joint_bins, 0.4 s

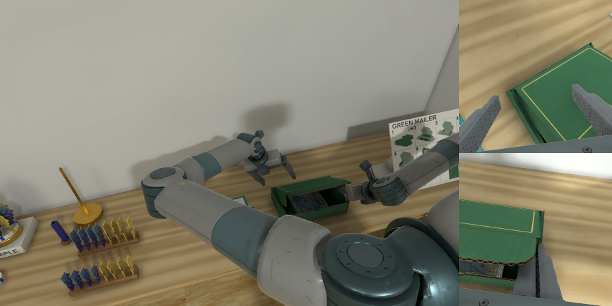R joints 70 31 -111 126 11 -90 108, 579 -116 882, 73 -1 -68, -1 -100 0, 2. L joints 76 40 -93 94 88 -50 31, 671 115 920, 17 -47 -86, -38 -84 39, 114. Torso joints 783. Base. Camera -53 408 1645, 79 -12 -60, -22 -97 -8

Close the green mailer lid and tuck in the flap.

128 128 128 128 128 128 128 0 117 89 138 72 162 112 82 228 129 128 128 128
